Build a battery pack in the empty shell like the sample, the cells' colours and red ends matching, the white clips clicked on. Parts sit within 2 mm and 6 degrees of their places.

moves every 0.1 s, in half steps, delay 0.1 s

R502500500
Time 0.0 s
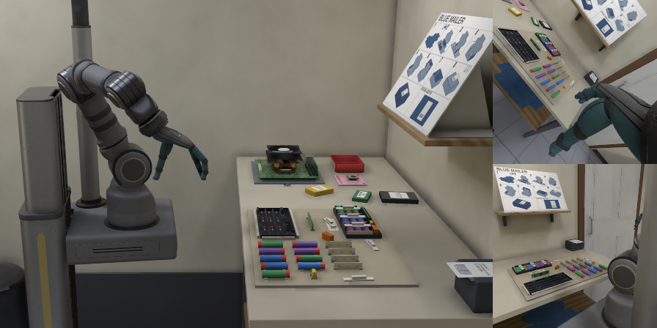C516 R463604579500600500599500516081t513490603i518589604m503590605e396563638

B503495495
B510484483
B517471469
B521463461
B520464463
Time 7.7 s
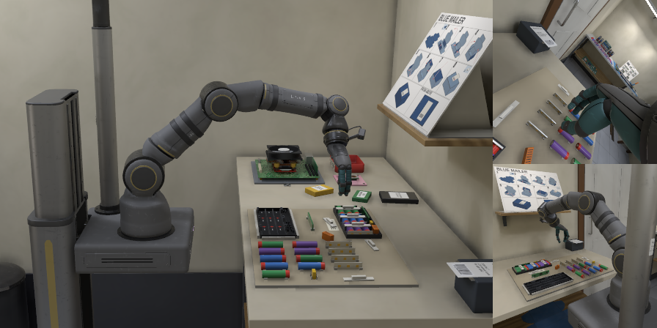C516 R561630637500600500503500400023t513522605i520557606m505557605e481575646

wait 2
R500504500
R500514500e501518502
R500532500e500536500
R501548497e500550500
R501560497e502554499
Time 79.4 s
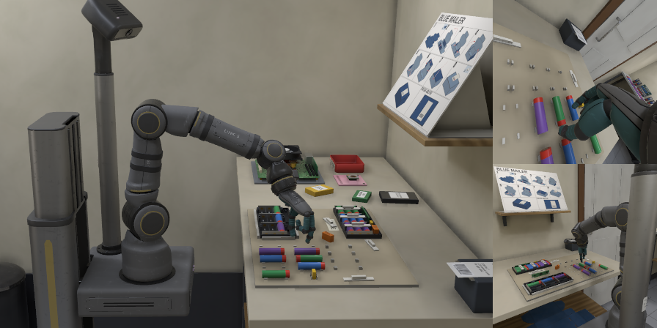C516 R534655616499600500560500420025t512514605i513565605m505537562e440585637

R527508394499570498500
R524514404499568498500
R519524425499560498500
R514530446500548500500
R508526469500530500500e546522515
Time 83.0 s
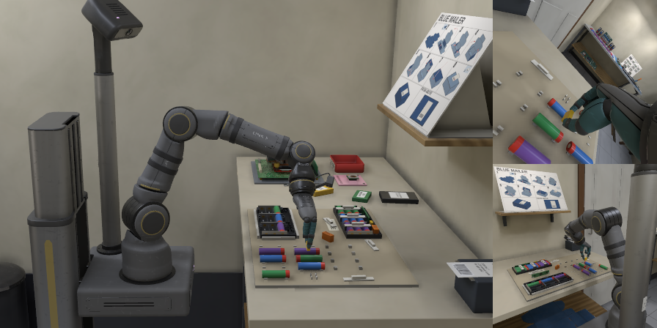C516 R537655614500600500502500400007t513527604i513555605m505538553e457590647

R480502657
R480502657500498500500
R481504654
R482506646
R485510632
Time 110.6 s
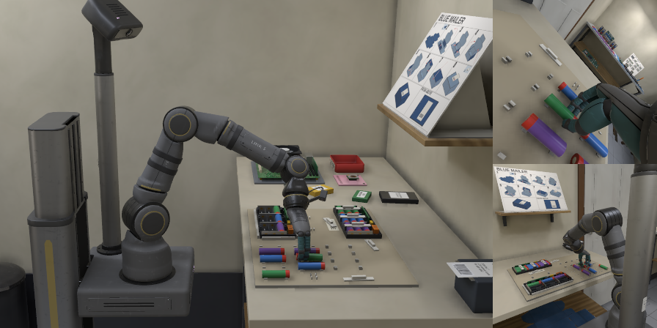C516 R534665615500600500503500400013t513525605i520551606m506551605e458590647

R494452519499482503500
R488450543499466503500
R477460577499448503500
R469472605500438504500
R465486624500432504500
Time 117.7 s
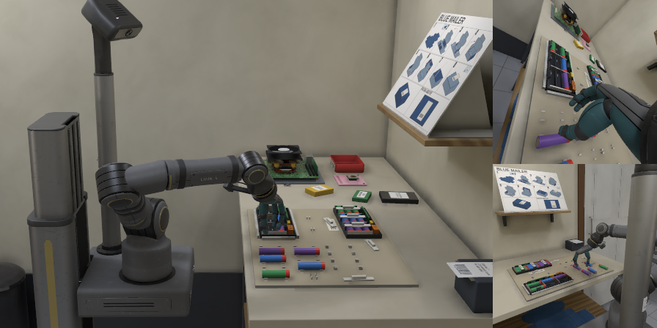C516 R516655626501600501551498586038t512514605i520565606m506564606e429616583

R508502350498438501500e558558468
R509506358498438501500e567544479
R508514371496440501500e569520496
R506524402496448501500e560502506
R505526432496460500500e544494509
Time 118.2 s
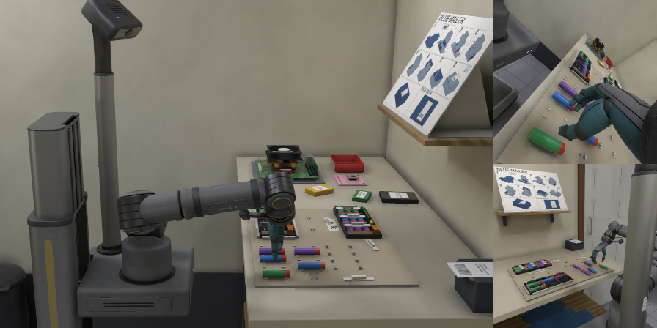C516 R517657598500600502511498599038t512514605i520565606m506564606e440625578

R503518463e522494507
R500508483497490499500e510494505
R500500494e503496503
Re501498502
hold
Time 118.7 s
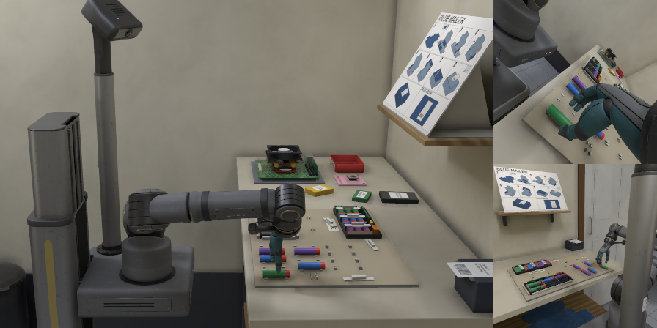C516 R518661592500600501496499600038t512514605i520565606m506564606e446625580

R500500500t500504500i499496500m500496500
R501512502498500501500t500506500i499494500m500494500
R501524502t500506500
R503530501498502501500t500505500i500494500m500494500
R502528499t500505500i500494500m500494500
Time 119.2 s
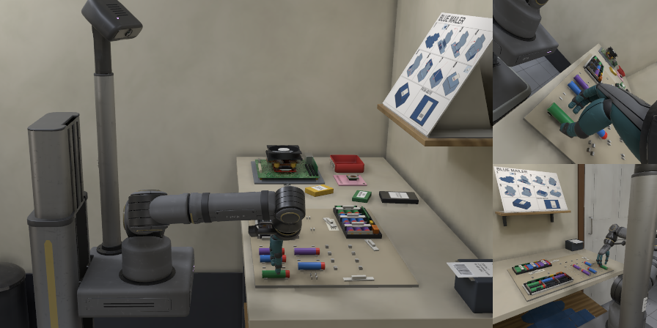C516 R518663592500600500496500600028t512519605i520559606m505559606e446625580

Rt500505500i500494500m500494500
R500508500t500505500i500494500m500494500
Rt500505500i500494500m500494500
Rt500505499i500499499m500499499
Rt500501499i500497499m500497498
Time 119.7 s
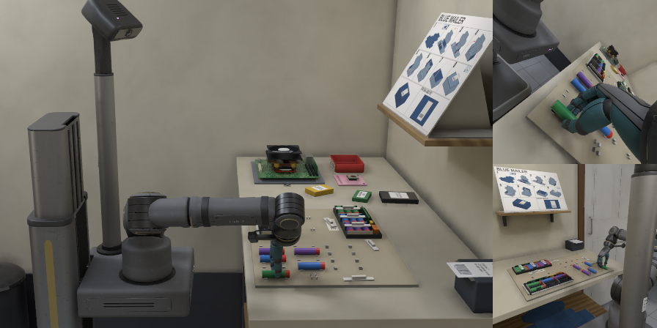C516 R518666592500600500497500600015t513525605i520552606m506552606e445626579

Rt501507498i499495499m500495498
Rt501513496i499491498m499491497
Rt502517495i499490497m499490496
hold
R501498497
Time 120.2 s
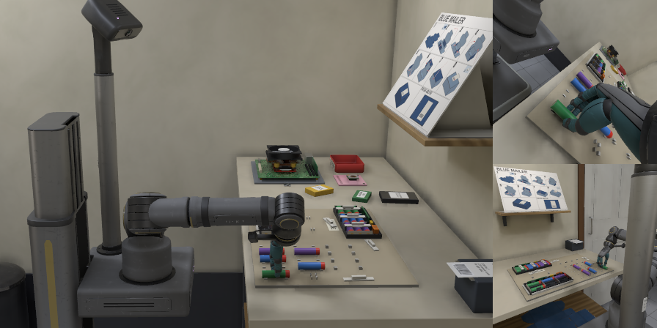C516 R518666592500600500497500600012t513527604i520551606m505552606e445626579

R501494497
R502486499
R500472500
R500460506498502501500
R501452525499514498500
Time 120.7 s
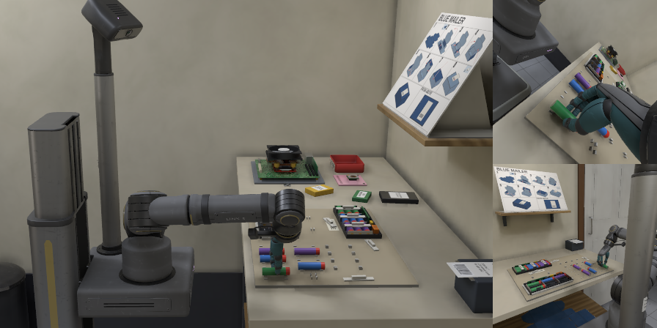C516 R518663592500600500497500600012t513527604i521551606m505551605e446626579

R501452553499530498500
R500462592499544496500
R500474626499554496500
R499488647500560496500
R498496656500562496500
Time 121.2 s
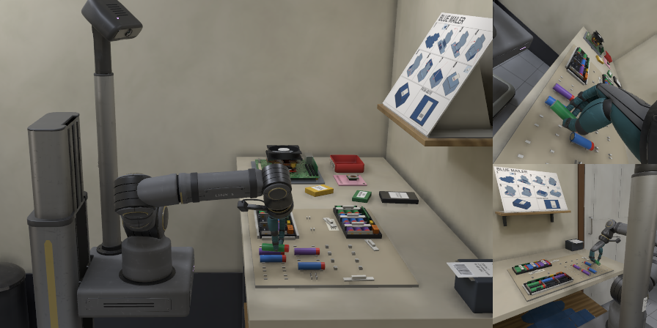C516 R518655609502600498525502597012t513527604i521551606m505551605e438617582

R498500656500562496500
R500500656500562496500e464424571
R500500656499564496500e475420588
R500502656499564496500
R500502656499562496500
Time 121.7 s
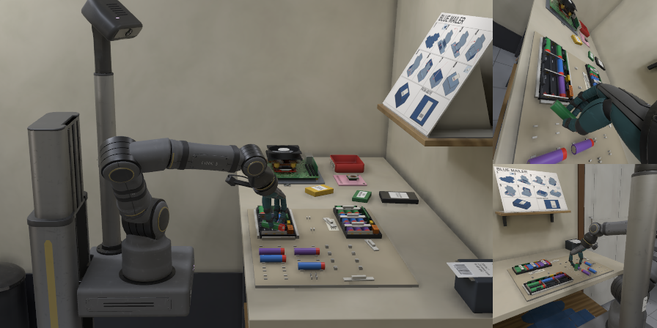C516 R518654643503600495567502574012t513527604i521551606m505551605e428601597

R500504656499562496500
R501506658499562496500
R500510656499562496500
R499512647499560498500
R500516632499560498500
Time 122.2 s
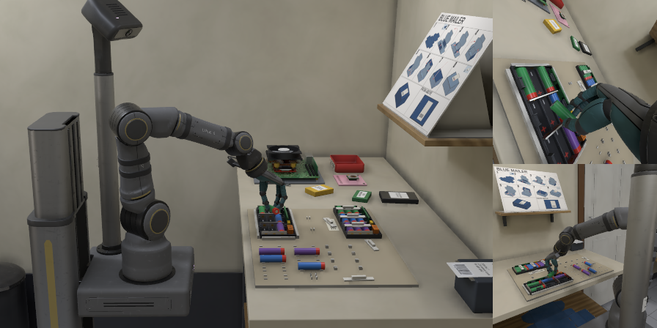C516 R518655677502600490594501534012t513527604i521551606m505551605e429586627

R500522603499550498500
R501526572501540497500
R501520538501524497500
Ri498491496m500492497
hold
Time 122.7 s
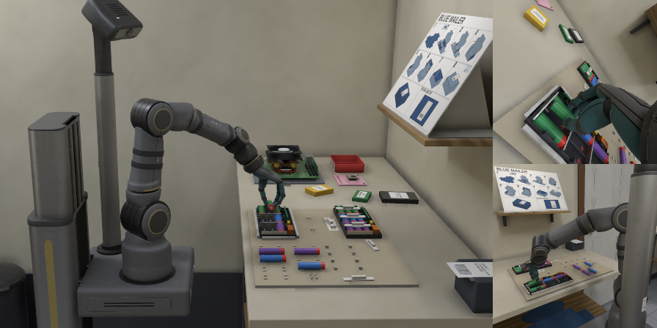C516 R518660695500599489600500503012t513527604i521551606m505551605e439586644

hold
hold
hold
R499500498
R499502496502500499500
R498504494503502501500
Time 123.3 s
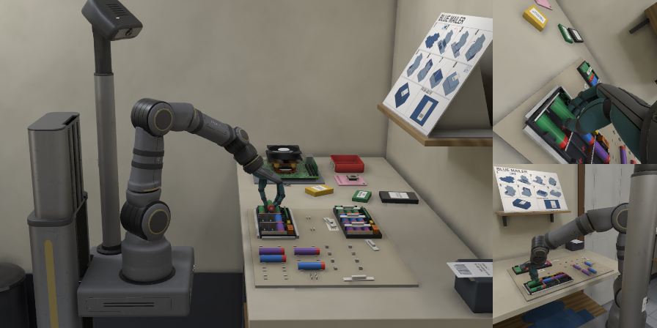C516 R518660695500599489600500503012t513526605i520551605m506551606e440586644

R499506496
R499506498
R501504502
R501502504502500499500
R501504502
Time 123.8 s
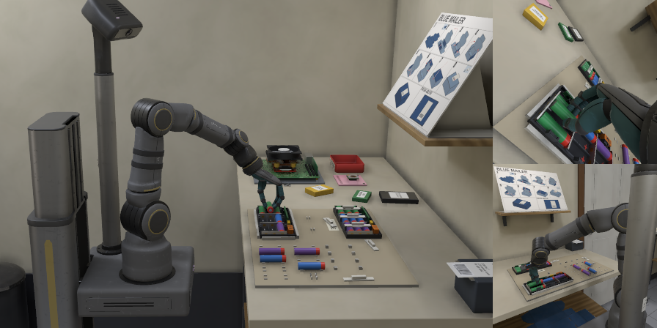C516 R517661695500600490600500502012t513526605i520551605m506551606e440586644

R500508500504500500500
R500510496506500500500
R500508496509500501500
R500506496
R501502497504500500500
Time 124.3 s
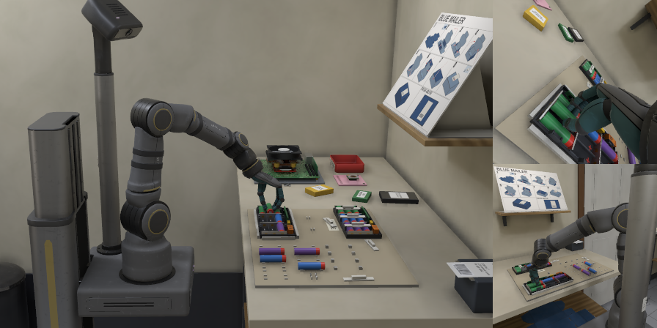C516 R517663695500600495600500502012t513526605i520551605m506551606e439586644

hold
hold
hold
Rt501508498i499496499m499496499
Rt499500500i500499500m500499500
Rt500499500i500501500m500501500
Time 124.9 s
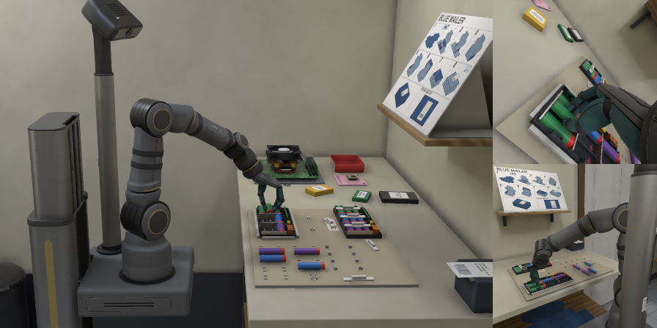C516 R517663695500600496600500502013t513526605i520551605m506552606e439586644

Rt500498500i500501500m500502500
Rt500497500i500502500
Rt500496500i500503500m500503500
Rt500490500i500510500m500510499
Rt500484500i500515500m500515499
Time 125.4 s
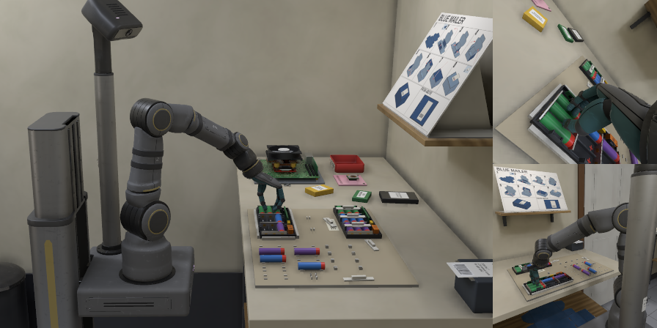C516 R517663695500600496600500502016t513526604i520553605m506554606e439585644

Rt500482500i500517500m499516499
Rt500482500i500516499m499513499
Ri499514500m499504500
Rt500499500m500500501
Rt500502501i500499501m500498502
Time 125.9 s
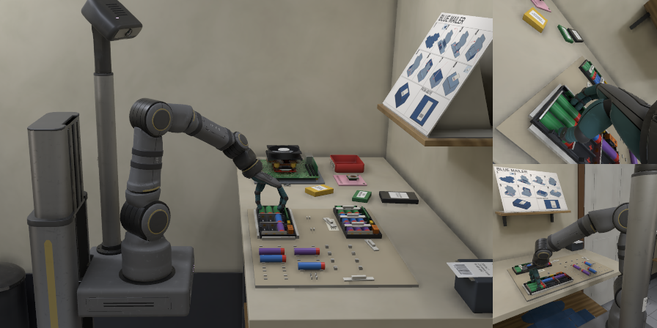C516 R517663695500600496600500502045t513511604i519570604m505567604e439585643

Rt500506501i501497501m500500501
R503502497t501512499i500493500m500497499
R501500497t501517497i500490499m500494499
R501492497m500494499
R502482499t500496500i501500500m500501501
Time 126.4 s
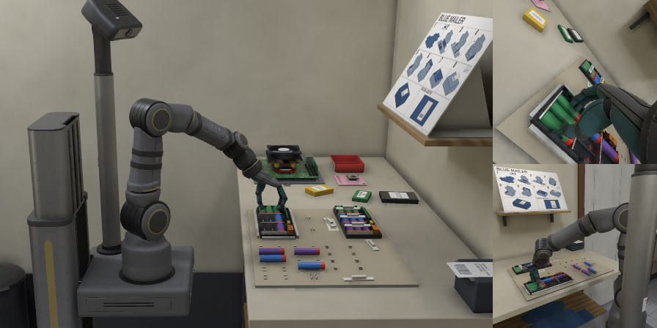C516 R517662695500600496600500502030t513521603i519563605m505563604e439585643

R504470488500490500500i501503501
R503462467502474499500t499488502
R505464432503456501500
R504472396503442501500e452504416
R508480371503434501500e459512400
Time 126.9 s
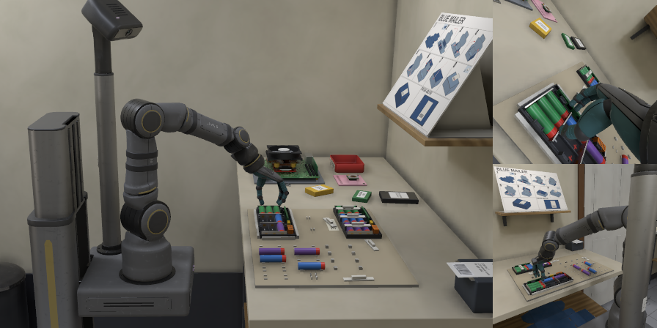C516 R518656688500600496598501520038t513514604i520565605m505565605e434585638

R506490361502430499500e474520390
R507496359500428500500e492532386
R507502359500428500500e507542380
R509502358501428502500
R509504358501428502500
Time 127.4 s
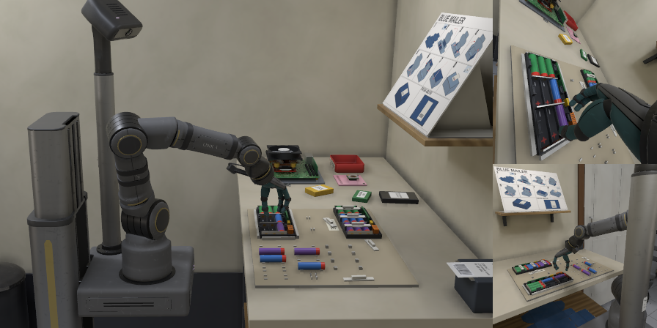C516 R519654658502600499574500567039t513514604i520565605m505565605e429590613

R508504356499428503500
R506504357498428501500
R506508361498428501500
R507514369499428503500
R506522391497436503500
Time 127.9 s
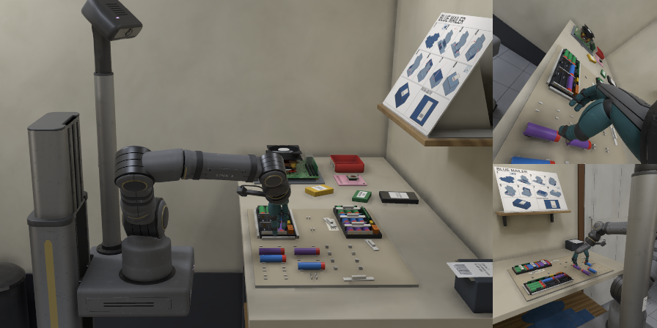C516 R520655628501600501528499596039t513514604i520565605m505565605e437605592

R504530419497448503500
R503528450496464501500
R501518474
hold
hold
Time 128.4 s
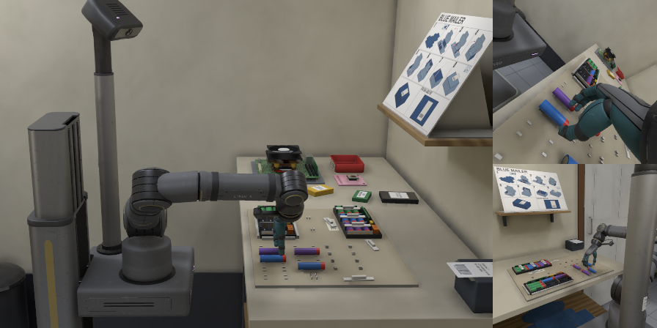C516 R521660614499600501497499600039t513514604i520565605m505565605e447615585

hold
R502498499
R502506499t500506500i500495500m500495500
R504520500499500498500
R504532500i500495500
R503534501t500504500i500495500m500495500
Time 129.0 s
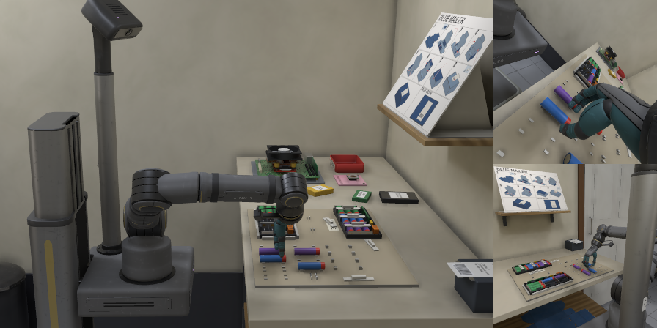C516 R521662614500600500497500600030t513518604i520561605m505561605e447615585

R501526502t500504500i500495500m500496500
Rt500504500i500495500m500495500
Rt500504500i500494500m500495500
Rt500504500i500494500m500496500
Rt500504500i500494500m500495500
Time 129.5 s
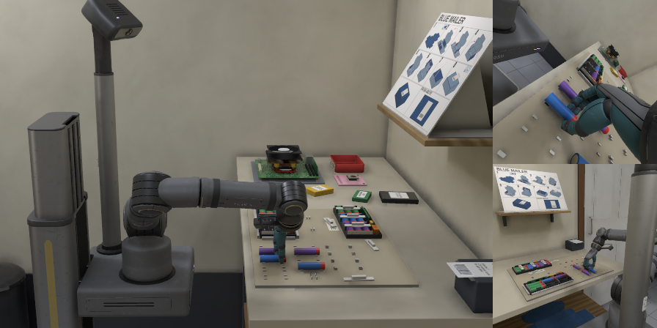C516 R521667614500600500497500600019t513523604i521554606m505554605e447616584

Rt500504500i499500500m500495500
Rt500502500i499497499m500499500
Rt501508498i498494498m500497498
Rt501514496i499490497m500494497
Rt501516494i498490496m500493496
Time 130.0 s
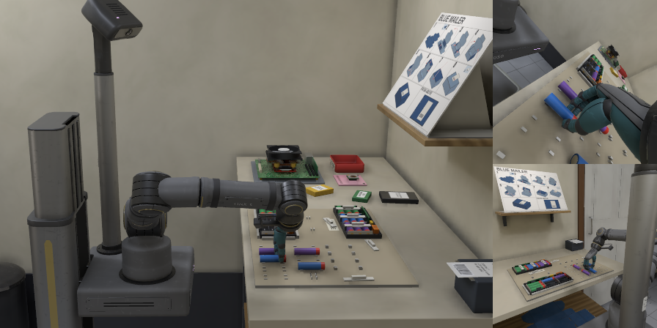C516 R521666614500600500497500600015t513525605i520552606m505552605e447616584

R502496499t501516495i498489497m500492497
R502490499
R502478499
R500466500
R499456509500510500500
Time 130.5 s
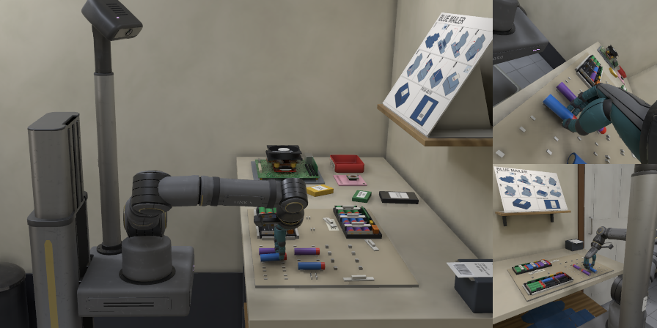C516 R521664614500600500497500600013t512526605i520551606m506551605e447616585

R496450525499526498500
R492454548501544497500
R489464573501558497500
R487478592500566496500
R486490601499570496500
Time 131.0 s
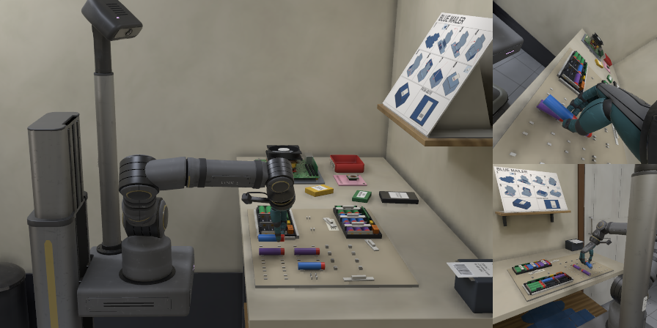C516 R520655623502600499524500597013t512526605i520551606m506551605e440609589

R487498603499570496500t502517494m499493497
R487502603499570498500e441446577
R487502603499570498500e449450585
R487502603499570496500e454454594
R487502603499570496500e463458601
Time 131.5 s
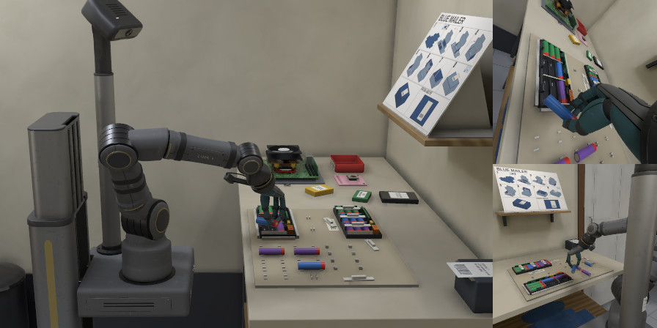C516 R517654646503600496571501570013t512526604i520551606m505551605e426595605

R485504604499570498500e472466602
R486508601499570498500e484472600
R488512594499570498500e498478592
R491518578499564498500e512484577
R494524558501554497500
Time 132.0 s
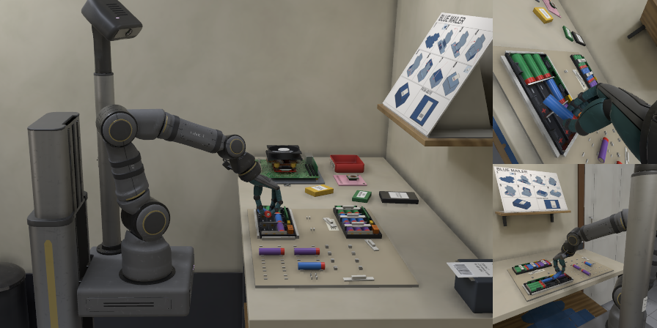C516 R514656667502600492597500524013t512526604i520551606m505551605e420588627

R497524537501536497500
hold
hold
hold
hold
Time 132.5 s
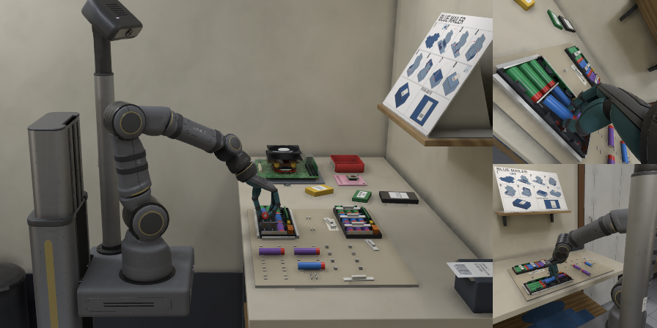C516 R513659674501600492600499504013t512526604i520551606m505551605e423586635

R500500500501502502500
R499504498505504502500
R499508498508508504500
R499510498507508502500
R500508500
R501506502
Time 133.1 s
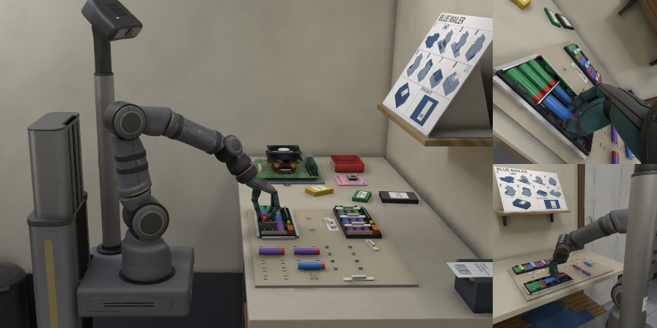C516 R513661674499600495600500499013t512526604i520551606m505551605e424586635

R501502504
R501504502503500501500
R502506499504500500500
R501510497506500500500
R501512497508500499500
